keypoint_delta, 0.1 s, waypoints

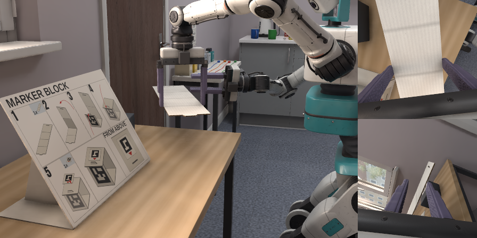R 55 282 1560, -99 -3 -11, -5 98 21, 43. L 10 291 1288, 0 100 0, 99 0 16, 118. Base. Camera 1244, 0 26 97, 100 0 0

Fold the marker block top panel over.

R485510486495503549501505531 L506498508489500510511500490
